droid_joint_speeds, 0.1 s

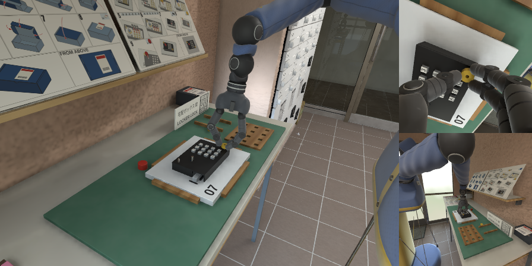R joints 105 55 -119 130 -63 -3 -36, 577 -244 84, 3 16 -99, -95 -31 -8, 11, tips 0 -18 176, 15 17 177, -15 16 178. Torso joints 714. Base. Camera 289 493 522, 41 -79 -46, -87 -49 6

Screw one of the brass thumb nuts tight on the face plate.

[0.00, -0.06, -0.04, -0.04, -0.01, 0.01, 1.82, 1.00, 0.000, 0.000, 0.000, 0.000, 0.000, 0.000, 0.000, 0.000, 0.000, 0.018, 0.000, 0.000, 0.00]
